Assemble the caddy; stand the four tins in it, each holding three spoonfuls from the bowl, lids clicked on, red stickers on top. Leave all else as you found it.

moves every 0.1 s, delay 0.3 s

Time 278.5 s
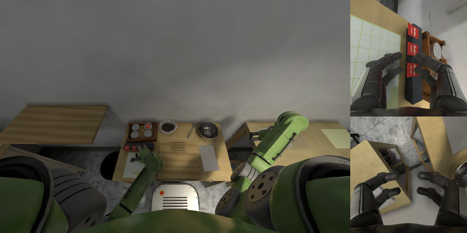C555 R624668316500600500410500543034t518475631i518525631m482525630r482475630e571629265 L438704319443565550500438579027t518522646i518479647m482479646r482522647e440641222 E500555

Lt500498500i500503500m500502500r500497500
Lt500496500i500505500m500505500r500495500
Lt500496500i500505500r500495500
Lt500496500i500505500m500505500r500495500
Lt500496500i500505500m500505500r500495500
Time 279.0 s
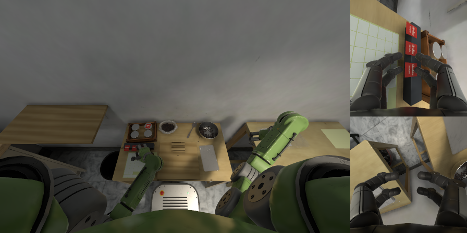C555 R624668316500600500410500543034t518475631i518525631m482525630r482475630e571629265 L438704319443565551500438579025t518521646i518480647m482479646r482521647e440641222 E500555

Lt500496500
Lt500499500i500503499m500502499r500496499
Lt500497498i500506497m500506497r500492496
Li500506497
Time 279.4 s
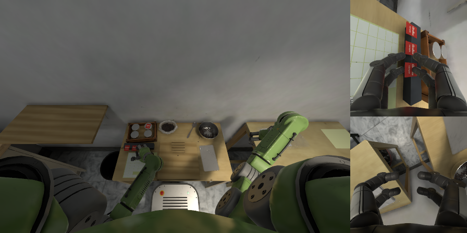C555 R624668316500600500410500543034t518475631i518525631m482525630r482475630e571629265 L438704319443564551500438579011t518514646i518487647m482486646r482516647e440641222 E500555

Lr500492497
hold
hold
hold
hold
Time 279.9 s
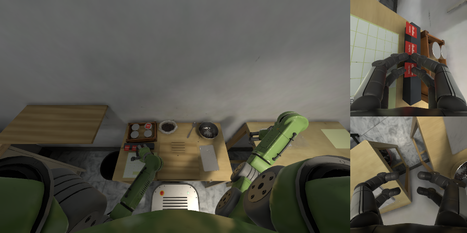C555 R624668316500600500410500543034t518475631i518525631m482525630r482475630e571629265 L438704319443564551500438578003t518512644i518493644m482488645r482514646e440641222 E500555

L499500499
L499496498
L499491497
L500484498
L500477500t500498500i500502500m500503500r500496499
L498469504498500500500m500503500
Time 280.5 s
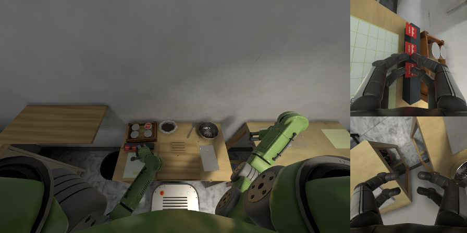C555 R624668316500600500410500543034t518475631i518525631m482525630r482475630e571629265 L438703319443565551500438579003t518512644i518493644m482490644r482511645e440641222 E500555

L496465510496500501500r500498499
L491473524490500501500t500498500i500502500m500503499r500497499
L485484539483500500500t500503502i500493503m500495502r500506502
L481493549478500500500m500493503r500507503
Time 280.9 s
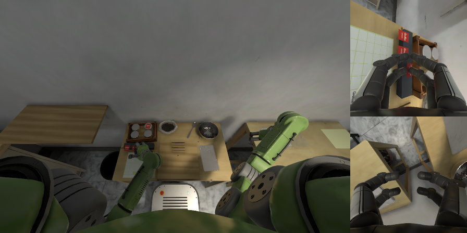C555 R624668316500600500410500543034t518475631i518525631m482525630r482475630e571629265 L438692320443566550500440580000t518510644i518494644m482492644r482508644e440639220 E500555

L480498552477500501500m500493503r500507503
L480499554477500501500m500497501r500502501
L480499552477500500500m500501500
L481499550477500499500
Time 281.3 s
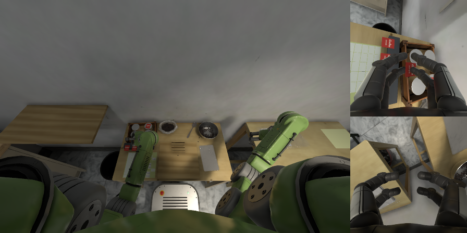C555 R624668316500600500410500543034t518475631i518525631m482525630r482475630e571629265 L431687336443576531500462593007t518512646i518489646m482488647r482512646e450641237 E500555

L482500545479500500500
L486499536485500500500r500499500
L491499524490500499500
L496500511495501499500
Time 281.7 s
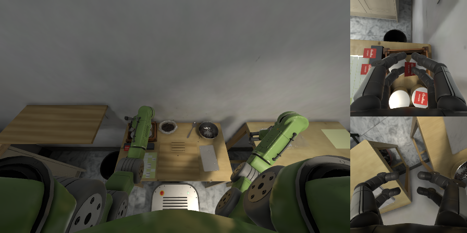C555 R624668316500600500410500543034t518475631i518525631m482525630r482475630e571629264 L423687357442582504500495600009t518513646i518488647m482487647r482514647e454635273 E500555

hold
hold
hold
hold
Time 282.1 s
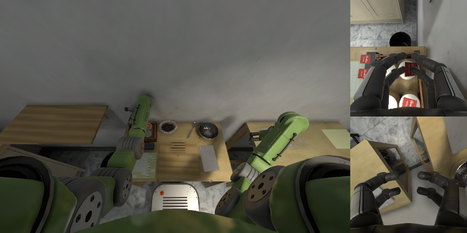C555 R624668315500600500410500543034t518475631i518525631m482525630r482475630e571629264 L419688365443582493500509600009t518513646i518488647m482487647r482513647e453625293 E500555

hold
hold
hold
hold
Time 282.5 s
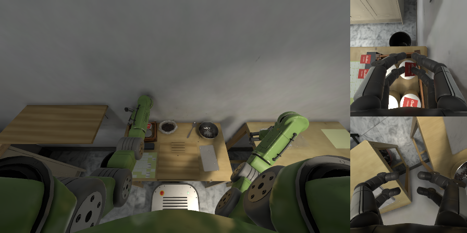C555 R624668316500600500410500543034t518475631i518525631m482525630r482475630e571629264 L419687366443582493501509600009t518513646i518488647m482487647r482513647e453625294 E500555

hold
hold
hold
hold
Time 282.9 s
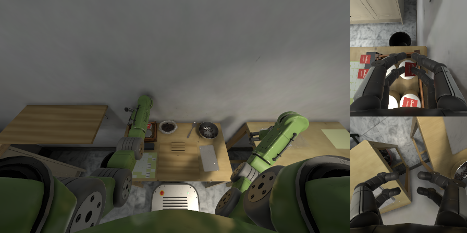C555 R624668316500600500410500543034t518475631i518525631m482525630r482475630e571629264 L420688366443582493501509600009t518513646i518488647m482487647r482513647e453625293 E500555

hold
hold
hold
hold
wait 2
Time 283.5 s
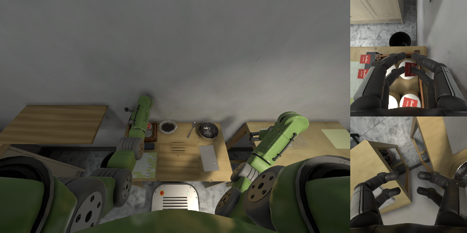C555 R624668316500600500410500543034t518475631i518525631m482525630r482475630e571629264 L420688366443582493501509600009t518513646i518488647m482487647r482513647e453625293 E500555

hold
hold
hold
hold
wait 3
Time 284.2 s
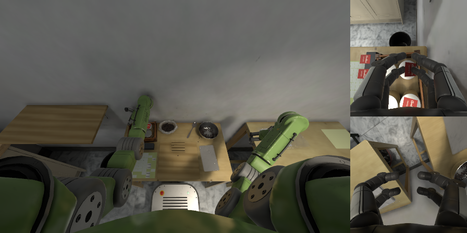C555 R624668316500600500410500543034t518475631i518525631m482525630r482475630e571629264 L420688366443582493501509600009t518513646i518488647m482487647r482513647e453625293 E500555

hold
hold
hold
hold
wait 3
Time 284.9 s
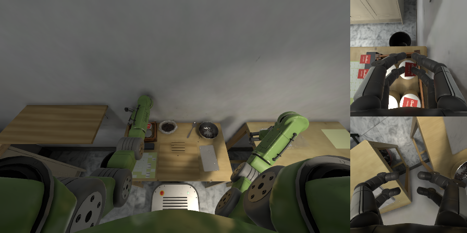C555 R624668316500600500410500543034t518475631i518525631m482525630r482475630e571629264 L420688366443582493501509600009t518513646i518488647m482487647r482513647e453625293 E500555

hold
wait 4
L499504499
L499509500
L499510499
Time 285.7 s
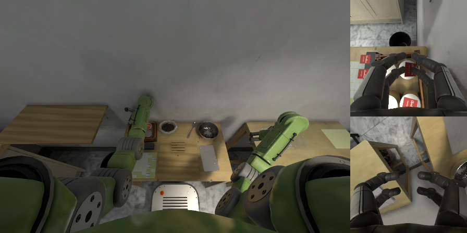C555 R624668316500600500410500543034t518475631i518525631m482525630r482475630e571629264 L419688366443582493501509600009t518513646i518488647m482487647r482513647e453625293 E500555

L500508498
L500506496
L499505495t500502500i500497500m500497500r500503500
L499504494
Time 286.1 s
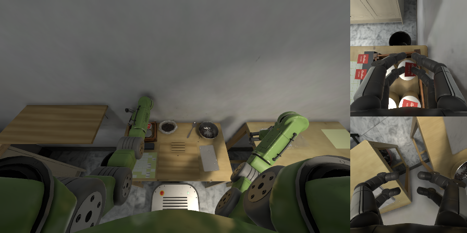C555 R624668316500600500410500543034t518475631i518525631m482525630r482475630e571629264 L419691366443582493501509600009t518513646i518488647m482487647r482513647e453625294 E500555

L499504494
L499504495
L499505495t500502500i500498500m500498499r500502500
L500507494r500502500
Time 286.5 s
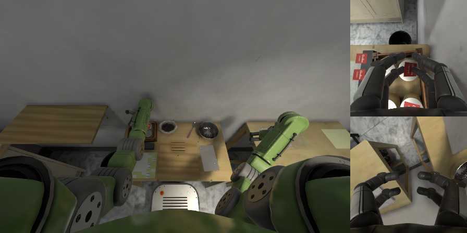C555 R624668316500600500410500543034t518475631i518525631m482525630r482475630e571629264 L419693364443582493501509600013t518515646i518485647m482485647r482515647e453627292 E500555

L500508494t500503500i500497500m500498499r500503500
L499508494t500503500i500497500m500499499r500504501
L499504496t500503500i500497500r500505501
L499505495t500504500i500496500m500497500r500507501
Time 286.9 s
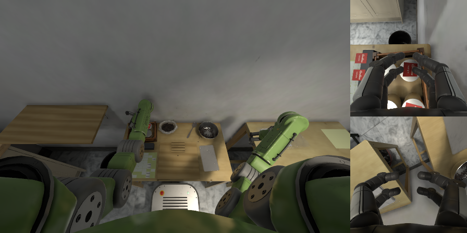C555 R624669316500600500410500543034t518475631i518525631m482525630r482475630e571629264 L419694364443582494501508600016t518516646i518484647m482481647r482517646e453628291 E500555

L499505494r500508502
L499505494t500504500i500496500m500496500r500511502
L499505494i500497500r500511503
L499505495r500511503
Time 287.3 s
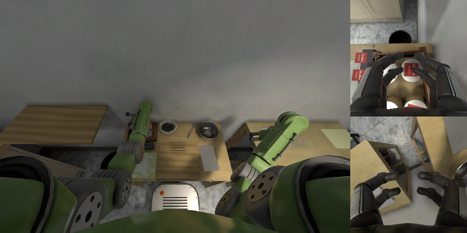C555 R624669316500600500410500543034t518475631i518525631m482525630r482475630e571629264 L419695363443582494501508600024t518520646i518480647m482480646r482518645e453629291 E500555

hold
L499505497r500510503
hold
Lr500510504
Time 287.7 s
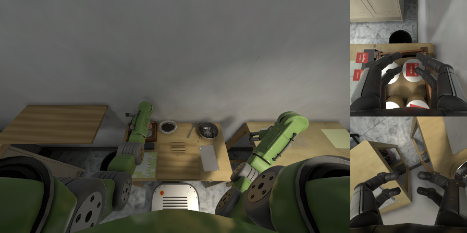C555 R624669316500600500410500543034t518475631i518525631m482525630r482475630e571629265 L419695362443582494501507600031t518524646i518476647m482476646r482522645e453629290 E500555

hold
L499503497r500511504
L499496497
L499487497t500498500i500502500m500502500r500504502
L499477492502499501500t500496499i500507498m500506499r500492498
L501471483507499502500t500490497i500516495m500515495r500478493
L503479465514499503500t500484494i500524491m500523491r500471489
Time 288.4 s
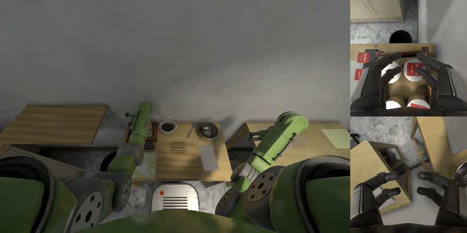C555 R624668316500600500410500543034t518475631i518525631m482525630r482475630e571629265 L420694361443582494501508600032t518524646i518476647m482476646r482530648e453629288 E500555

L505490451520499503500t500503501i500495502m500496502r500502501
L506497440524499504500
L506498433527498505500m500486505
L506500431529498505500
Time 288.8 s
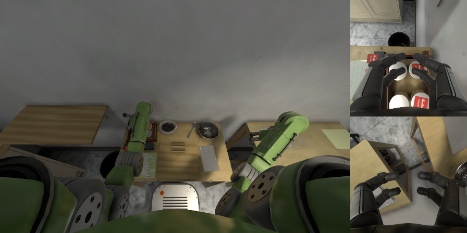C555 R624668315500600500410500543034t518475631i518525631m482525630r482475630e571629264 L421685351441580505500493600001t518511642i518494641m482493641r482507641e453636265 E500555

L506502433529498505500
L505510445524498504500
L502526466515499502500r500501500
L500535484507500501500
